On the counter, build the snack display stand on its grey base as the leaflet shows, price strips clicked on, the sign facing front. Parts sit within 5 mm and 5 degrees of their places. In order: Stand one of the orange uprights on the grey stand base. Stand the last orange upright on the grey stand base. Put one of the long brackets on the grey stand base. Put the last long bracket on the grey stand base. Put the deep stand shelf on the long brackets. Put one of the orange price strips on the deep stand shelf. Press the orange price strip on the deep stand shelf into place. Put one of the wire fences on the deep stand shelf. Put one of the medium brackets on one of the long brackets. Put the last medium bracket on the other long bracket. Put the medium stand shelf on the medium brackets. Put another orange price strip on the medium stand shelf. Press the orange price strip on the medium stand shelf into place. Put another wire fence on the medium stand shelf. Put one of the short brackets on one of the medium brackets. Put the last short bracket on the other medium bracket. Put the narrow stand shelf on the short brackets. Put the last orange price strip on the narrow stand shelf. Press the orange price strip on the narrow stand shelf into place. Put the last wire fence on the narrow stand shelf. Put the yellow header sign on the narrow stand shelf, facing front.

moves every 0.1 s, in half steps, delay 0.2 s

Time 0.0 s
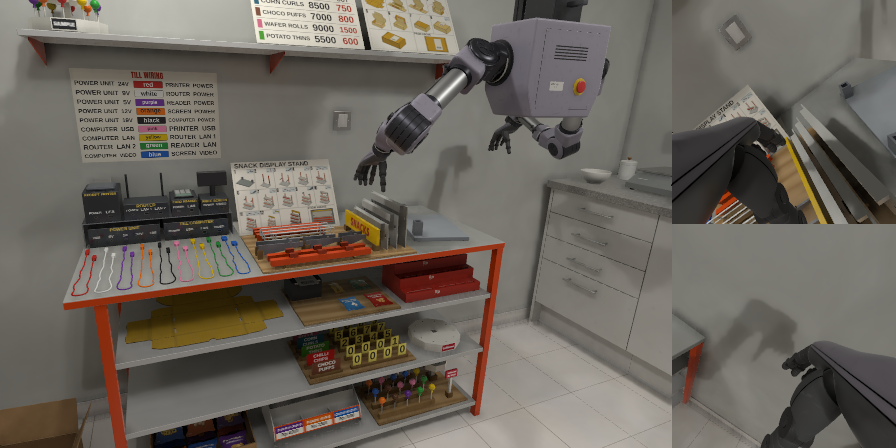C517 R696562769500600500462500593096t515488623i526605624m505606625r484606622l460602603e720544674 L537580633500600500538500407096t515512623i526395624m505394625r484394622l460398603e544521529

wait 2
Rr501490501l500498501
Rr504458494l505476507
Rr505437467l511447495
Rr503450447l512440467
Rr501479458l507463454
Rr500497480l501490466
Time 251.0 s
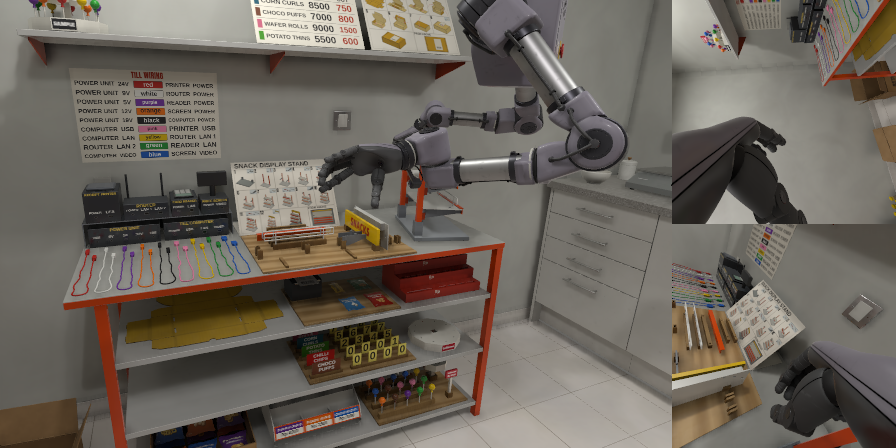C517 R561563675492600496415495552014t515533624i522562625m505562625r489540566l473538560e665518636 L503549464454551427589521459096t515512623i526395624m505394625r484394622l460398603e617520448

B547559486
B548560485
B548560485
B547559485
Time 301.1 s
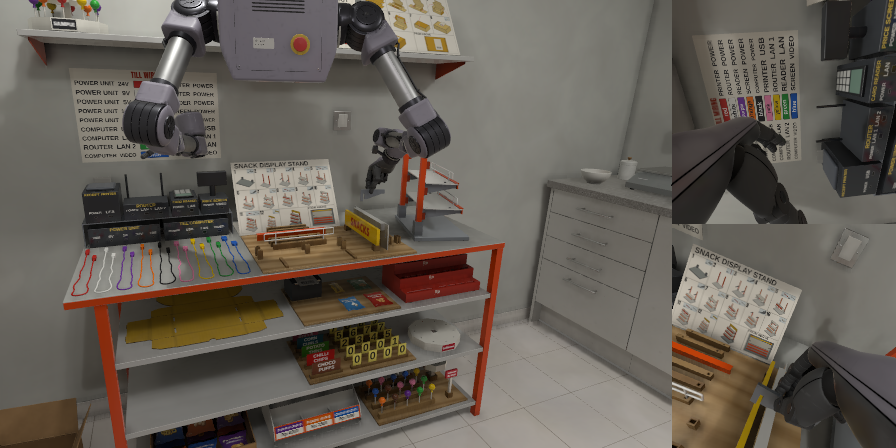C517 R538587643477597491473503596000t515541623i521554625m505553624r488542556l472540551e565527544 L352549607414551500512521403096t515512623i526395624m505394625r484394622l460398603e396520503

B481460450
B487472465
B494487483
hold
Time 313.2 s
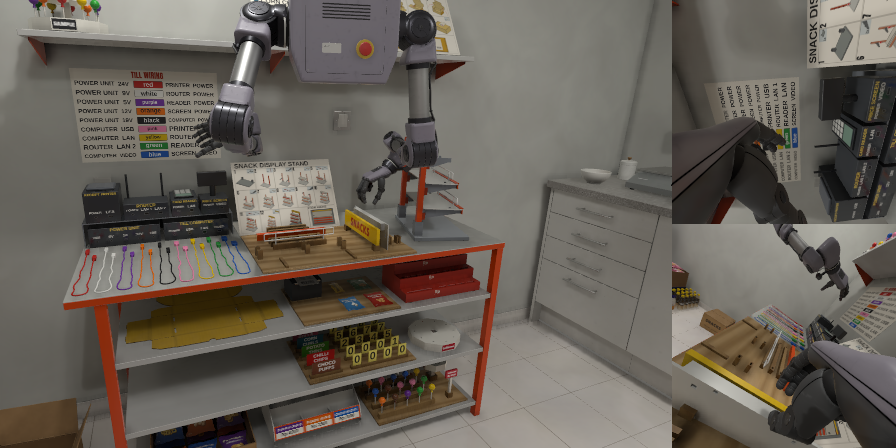C517 R534600652483598492407482467028t515525624i522568625m505568625r489540566l473538559e566543590 L386549620414551494519521404096t515512623i526395624m505394625r484394622l460398603e437520519

R499506493500498500500
hold
R499500501
hold
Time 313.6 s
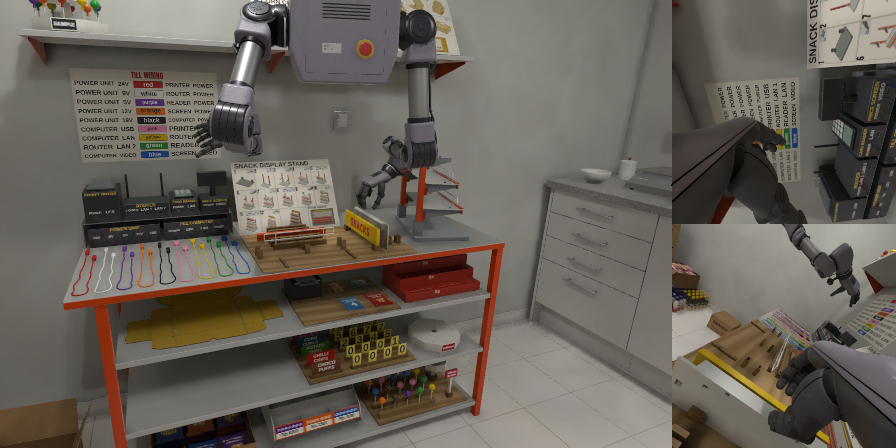C517 R533603649483598493409481463028t515525624i522568625m505568625r489540566l473538559e565543587 L386549620414551494519521404096t515512623i526395624m505394625r484394622l460398603e436520519

hold
hold
R501512501
R501526501
R501534501
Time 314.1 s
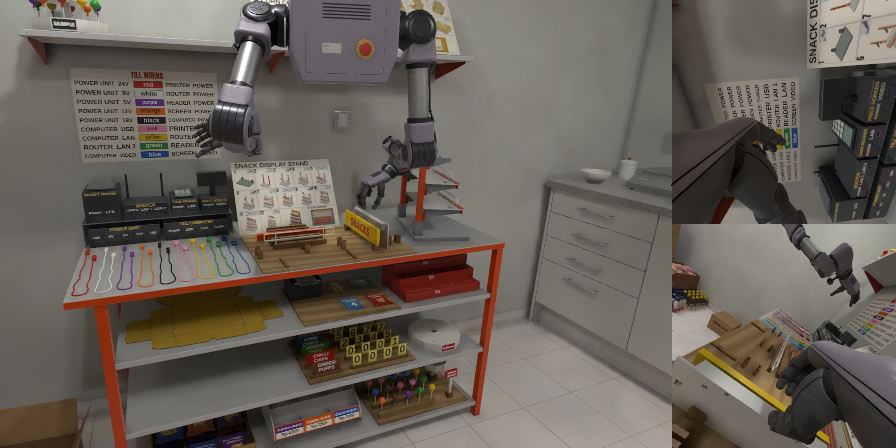C517 R533603649483598493409481463028t515525624i522568625m505568625r489540566l473538559e564543587 L386549620414551494519521404096t515512623i526395624m505394625r484394622l460398603e436520519

R500534500
R500532500
R500526500
R500516500
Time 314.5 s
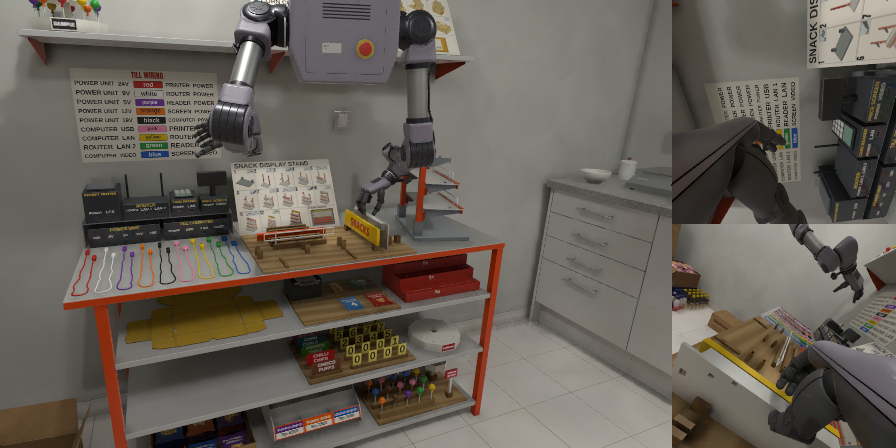C517 R533610649482598493409481463028t515525624i522568625m505568625r489540566l473538559e564544589 L386549620414551494519521404096t515512623i526395624m505394625r484394622l460398603e436520519

R500506500
hold
Ri500499500m500499500
Rt500504500i500496500m500496500
Ri500496500
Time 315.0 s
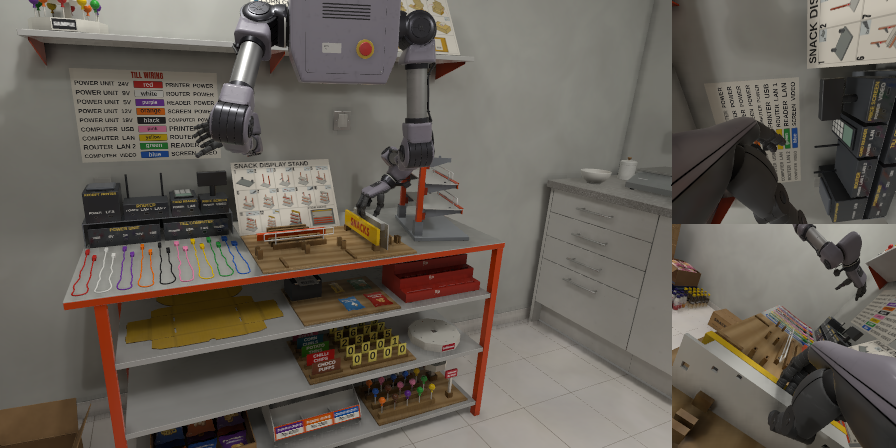C517 R533612649483598493409481463028t515525624i522568625m505568625r489540566l473538559e563544590 L386549620414551494519521404096t515512623i526395624m505394625r484394622l460398603e436520519

Ri500495500m500496500
Rt500503500i500495500m500496500
Ri500495500m500496500
Rt500498500i500500499m500495500
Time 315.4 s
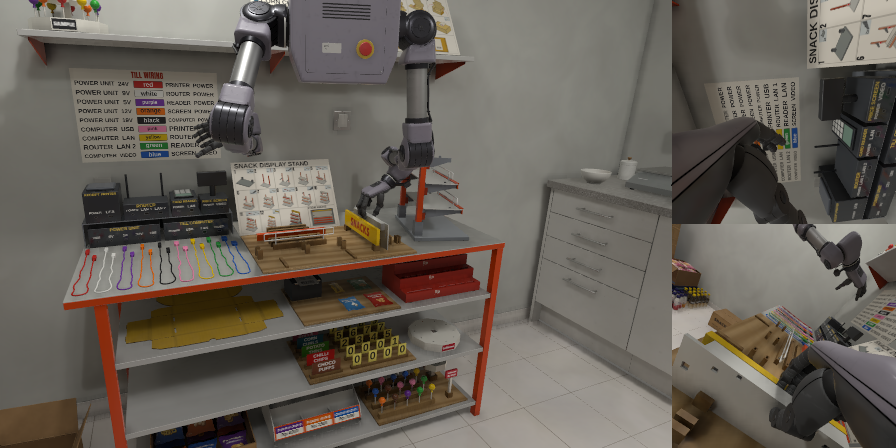C517 R533612649483598493409481463020t515529624i522563625m505564625r489540566l473538559e563544590 L386549620414551494519521404096t515512623i526395624m505394625r484394622l460398603e436520519

Rt501508498i500496498m500497498
Rt503526491i499488496m500490495r500500498l500500498
Rt505541480i498480492m500483490r500500497
Rt506542477i498478490m500480489l500500497
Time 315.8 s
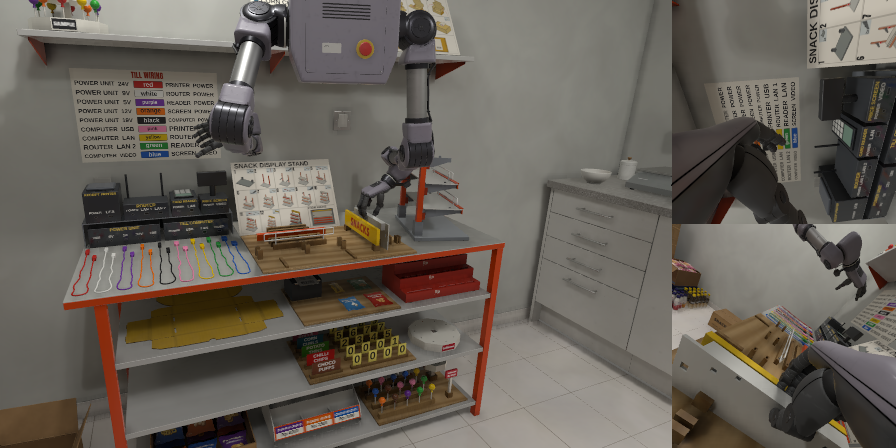C517 R533612649483598493409481463017t515529624i522561625m505561625r489540566l473538559e563544590 L386549620414551494519521404096t515512623i526395624m505394625r484394622l460398603e436520519

Rt506541478i498476490m500479489r500500497
Rr500500497l500500498
Rl500500498
Rr500500497l500500498
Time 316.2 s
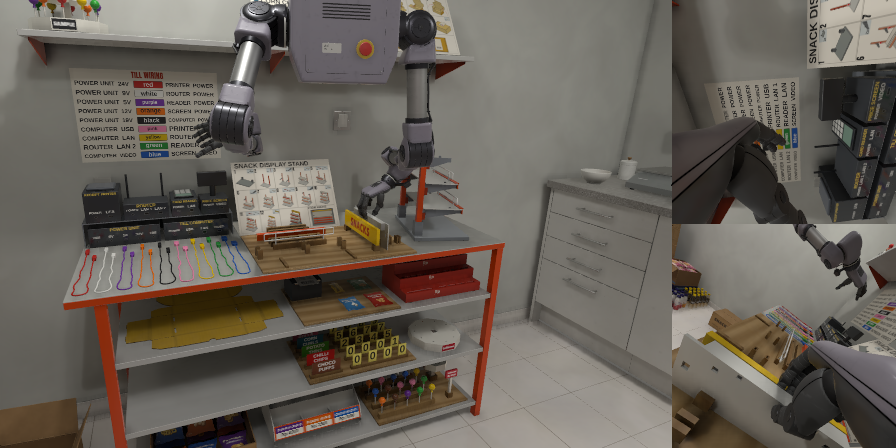C517 R534612649483598493409481463014t514532623i522561625m505561625r489541562l473538556e563544590 L386549620414551494519521404096t515512623i526395624m505394625r484394622l460398603e436520519

R500498500
R500484500r500501497l500501498
R499468501
R499458501
R500454500r500501499l500501498
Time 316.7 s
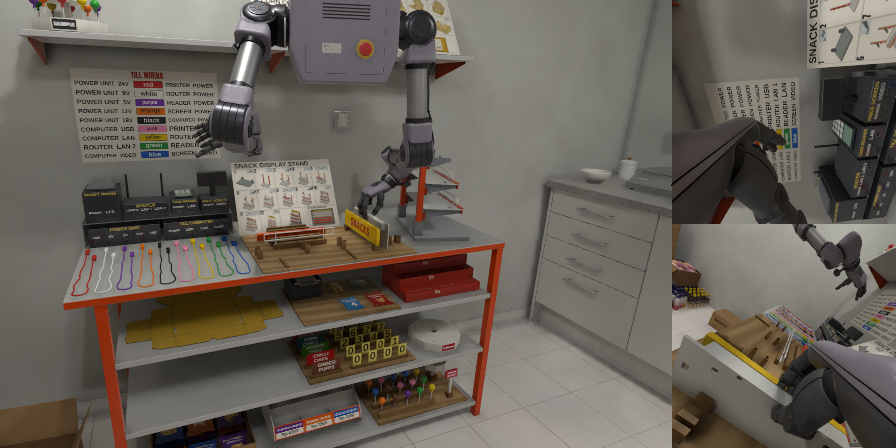C517 R534611649483598493409481463014t514532623i522561625m505561625r488541558l473538554e563544589 L386549620414551494519521404096t515512623i526395624m505394625r484394622l460398603e436520519

R500452503500502500500
R501446510500504500500
R501436527497512497500
R503426542494520494500
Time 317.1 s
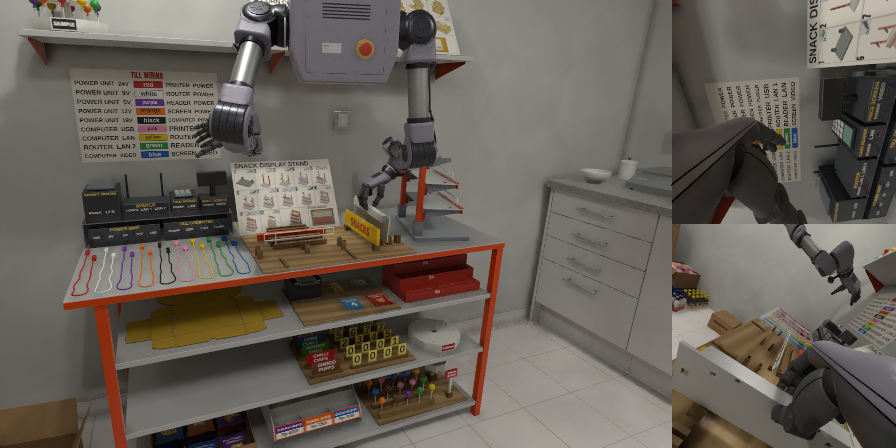C517 R534602649483598493409482463014t514532623i522560625m505561625r488542556l472539551e565543587 L386549620414551494519521404096t515512623i526395624m505394625r484394622l460398603e436520519

R503418557493528493500
R503414565490534493500t508541477r500501499l500501500
R503416565490536496500
R503418562489538497500
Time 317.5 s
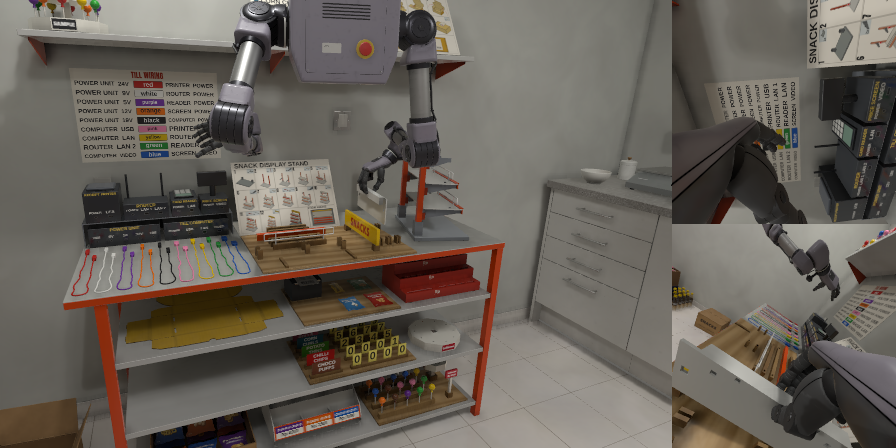C517 R534588657486599493404484476014t514532623i522560625m505561625r488542556l472539551e568543590 L386549620414551494519521404096t515512623i526395624m505394625r484394622l460398603e436520519

R501422555487536499500
R499422552489536500500
R499422549487536501500
R500424542484536504500
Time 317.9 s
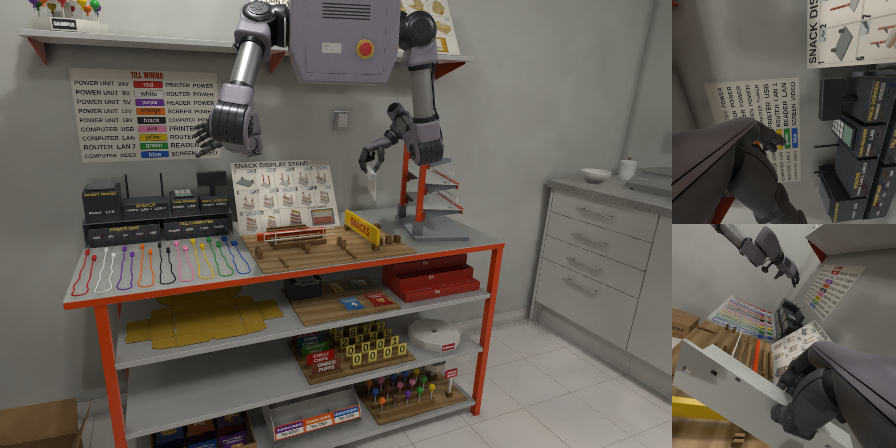C517 R534571670486598488401486504014t515532623i522560625m505561625r488543555l472540551e573542600 L386549620414551494519521404096t515512623i526395624m505394625r484394622l460398603e436520519

R500424540484536507500
R499424535483534508500
R497424531482534510500
R497426525480532508500
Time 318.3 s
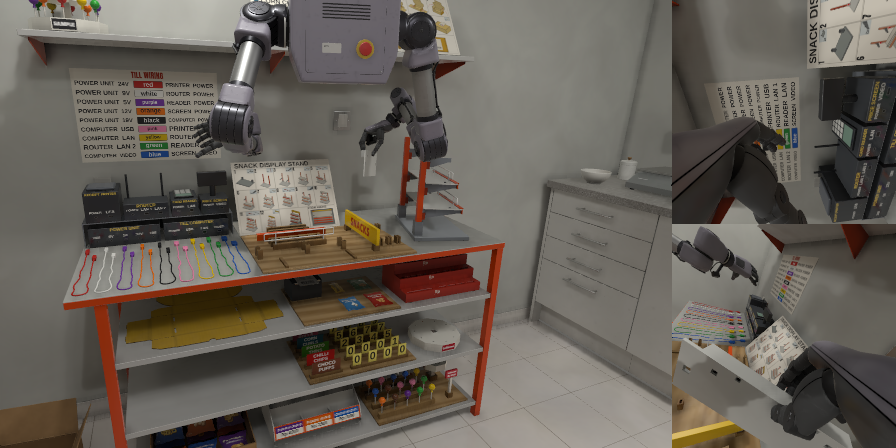C517 R534555679480596482406486530014t515532623i522560625m505561625r488543555l472540551e578540608 L386549620414551494519521404096t515512623i526395624m505394625r484394622l460398603e436520519

R497428520479532510500
R497430517477530511500
R500434511475528511500
R501436507475526511500
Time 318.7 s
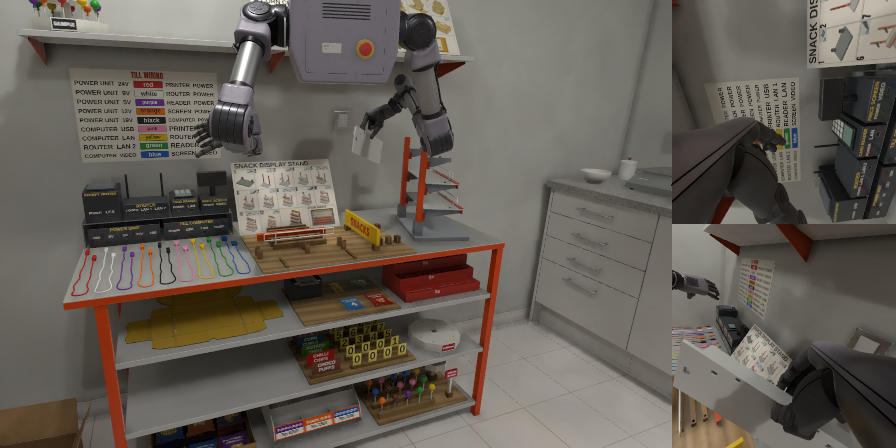C517 R532539684469592475417486554014t515532623i522560625m505561625r488543555l472540551e584536615 L386549620414551494519521404096t515512623i526395624m505394625r484394622l460398603e436520519

R501442501472524511500
R501446499470524510500
R503450494469522508500
R503456492469520508500
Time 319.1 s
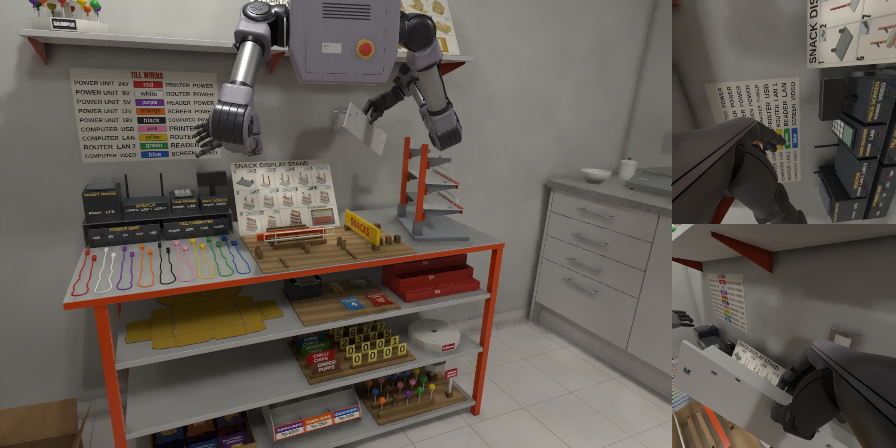C517 R532525685457583466430493571014t515532623i522560625m505561625r488543555l472540551e592531620 L386549620414551494519521404096t515512623i526395624m505394625r484394622l460398603e436520519

R506462489466520508500
R507470484465518507500
R511478483465516504500
R513482482463514503500
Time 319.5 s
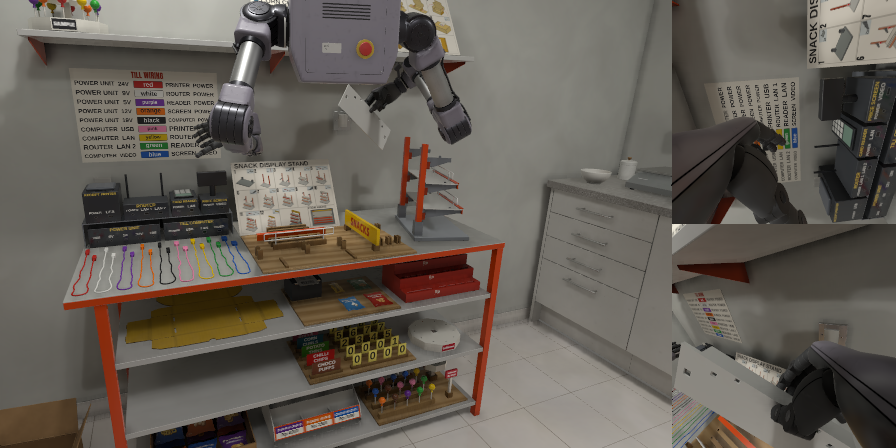C517 R532516683446571455441507581014t515532623i522560625m505561625r488543555l472540551e600526622 L386549620414551494519521404096t515512623i526395624m505394625r484394622l460398603e436520519

R516488482462514501500
R517492483463514500500
R520498483463512497500
R524502482463512497500
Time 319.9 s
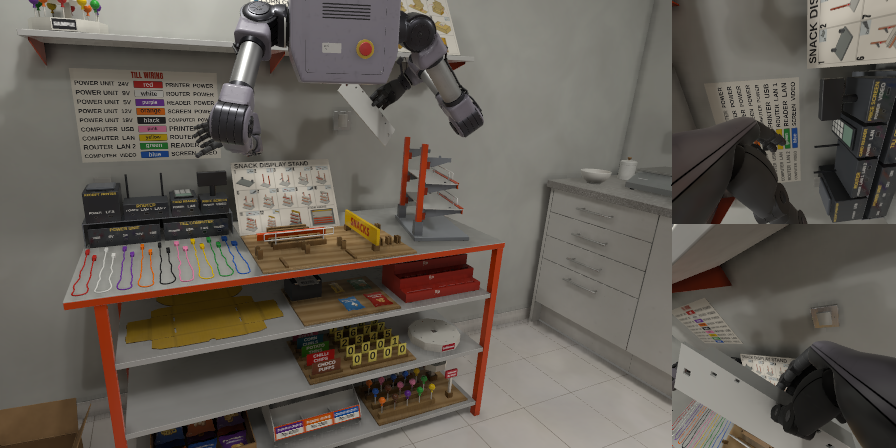C517 R534511679440557444450527582014t515532623i522560625m505561625r488543555l472540551e609519622 L386549620414551494519521404096t515512623i526395624m505394625r484394622l460398603e436520519

R528506483465512496500
R531510483463512494500
R534514486462510493500
R538516490463510494500
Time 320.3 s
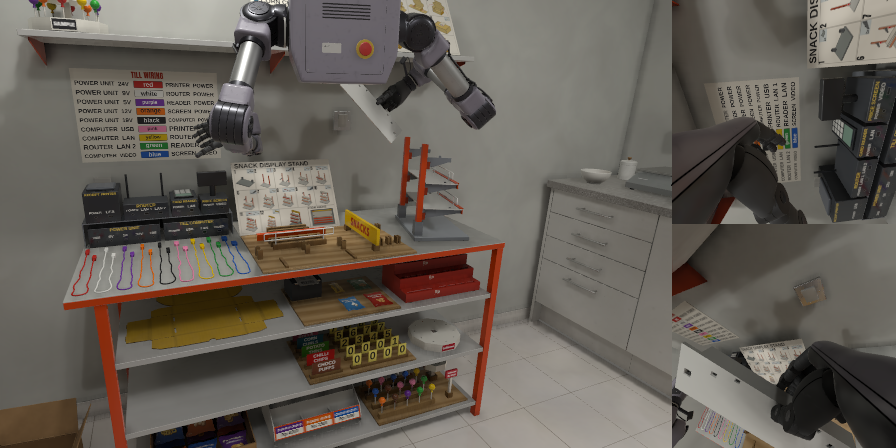C517 R539511675435543437459550576014t515532623i522560625m505561625r488543555l472540551e617513619 L386549620414551494519521404096t515512623i526395624m505394625r484394622l460398603e436520519

R544516493465512493500
R550520493463512491500
R557522497465514490500
R564524502465514490500
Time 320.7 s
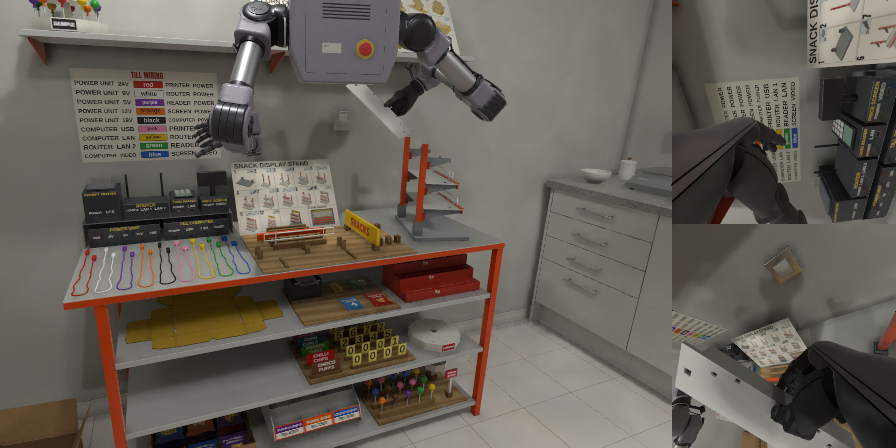C517 R547514672432529433468571563014t515532623i522560625m505561625r488543555l472540551e624506617 L386549620414551494519521404096t515512623i526395624m505394625r484394622l460398603e436520519

R574526506467516490500
R583528513467520490500
R593528517470522490500
R600528521473524490500
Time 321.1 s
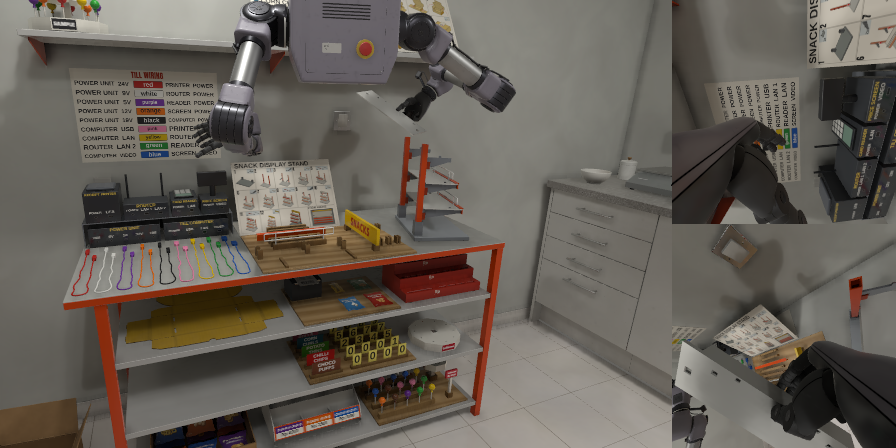C517 R560519672426517435480586546014t515532623i522561625m505561625r488543555l472540551e629499614 L386549620414551494519521404096t515512623i526395624m505394625r484394622l460398603e436520519

R603528524476526490500t508541478i498476489
R606530524477528489500
R605530526480528489500
R603532524483530489500
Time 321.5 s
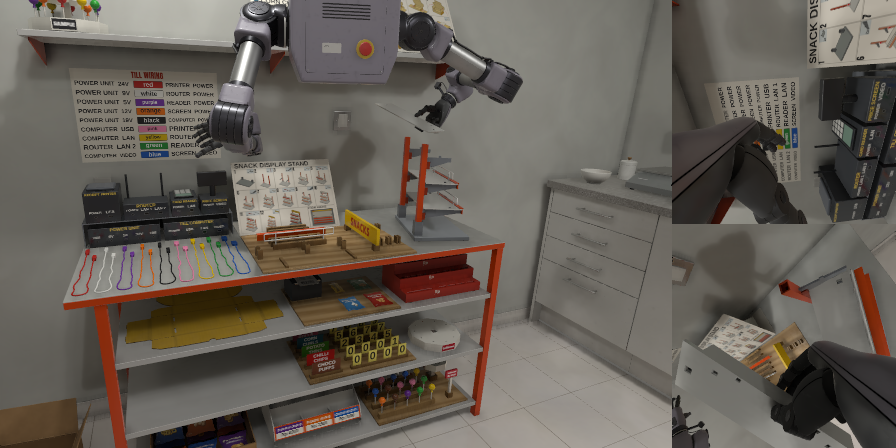C517 R580525678416511446493595530014t515532623i522561625m505561625r488543555l472540551e632492613 L386549620414552494519521404096t515512623i526395624m505394625r484394622l460398603e436520519

R599536523484532490500
R593540520486534489500
R575546519486534489500
R557554517486532489500
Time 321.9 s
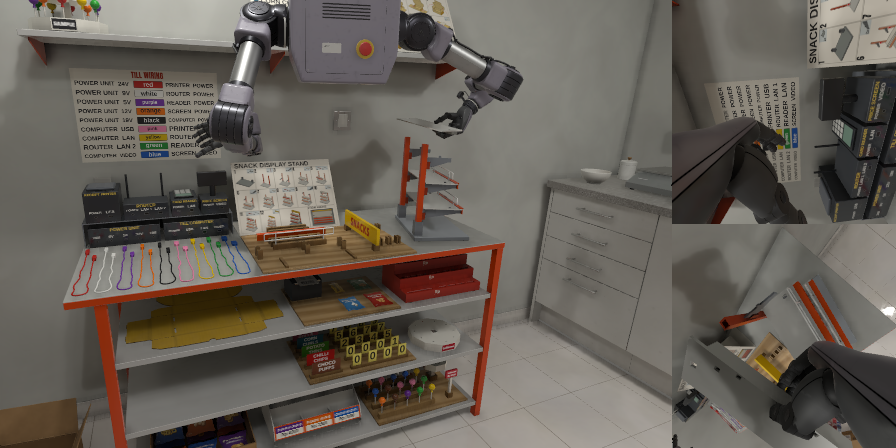C517 R601531684407512464506598517013t516532624i522561625m505560624r488543555l472540551e633491614 L386549620414551494519521404096t515512623i526395624m505394625r484394622l460398603e436520519

R524562516489528489500
R494566511492522492500
R477552506496512496500
R472536503
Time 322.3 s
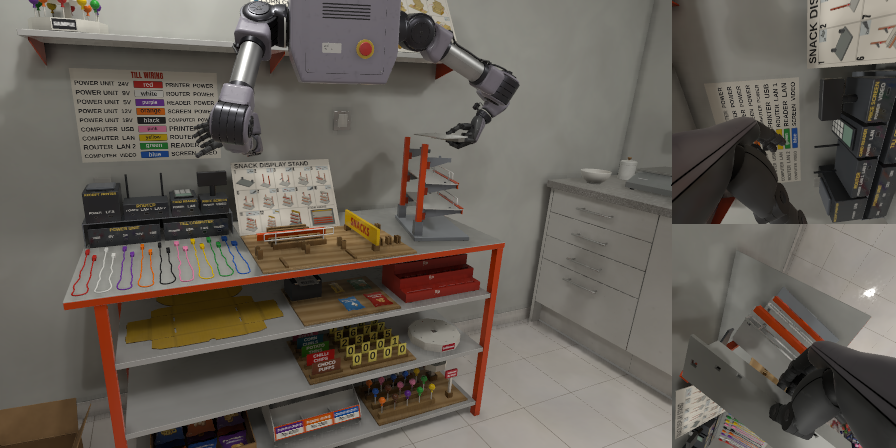C517 R613543688403517485516599505013t517532624i522561625m505560624r488543555l472540551e630495615 L386549620414551494519521404096t515512623i526395624m505394625r484394622l460398603e436520519

R482516501500502497500
hold
hold
hold
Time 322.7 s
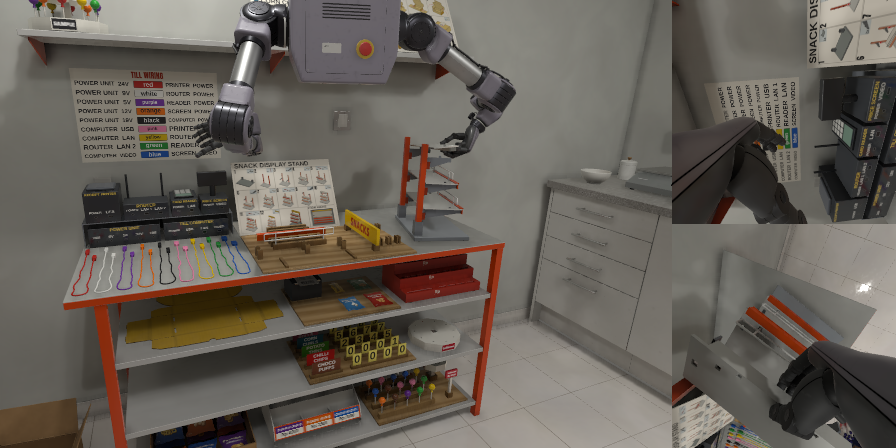C517 R608551689402519490519598502013t517532624i522561625m505560624r488543555l472540551e628500614 L386549620414551494519521404096t515512623i526395624m505394625r484394622l460398603e437520519

Rt504541478i498476488m500481490
hold
hold
hold
